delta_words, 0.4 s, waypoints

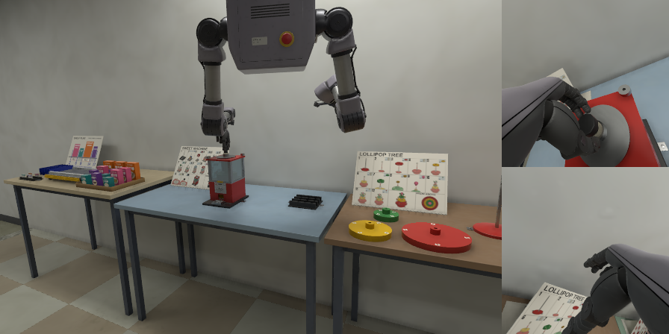R 495 90 1547, 39 92 0, 73 -30 61, 96, tips 15 -12 123, 26 105 124, 5 106 125, -16 106 122, -40 102 103. L -151 219 1672, 1 100 -1, -12 -1 -99, 41, tips 15 -19 124, 23 -75 125, 5 -75 125, -11 -40 65, -27 -38 59. Base. Camera 524, -1 20 98, 100 4 0

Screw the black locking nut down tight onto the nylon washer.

R right 0t500500500i500500500r500500500 L up 1 away 2 ccw 52 tipleft 1 close 1t500500500i500500500m500500500r500500501l500500500 B500500500
